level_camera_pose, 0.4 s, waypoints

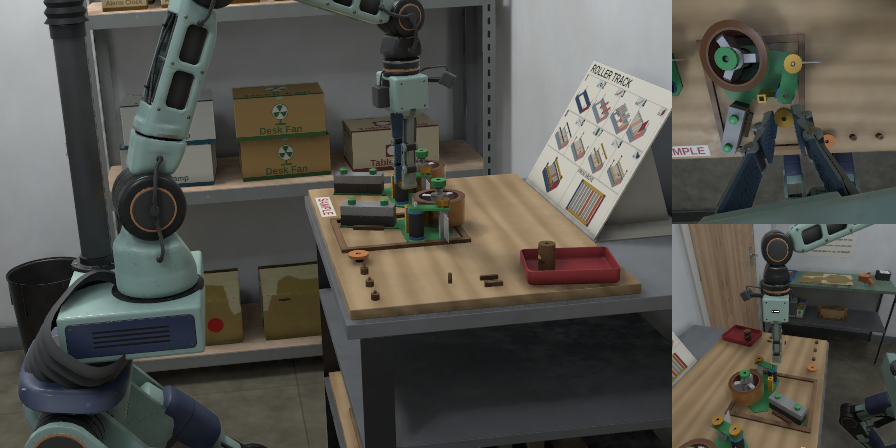R 100 472 1732, 0 100 0, 33 0 -94, 23. Base. Camera 614, -2 31 95, 100 5 0
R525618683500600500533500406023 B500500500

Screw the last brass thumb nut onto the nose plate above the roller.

R526619682500600500551500414014
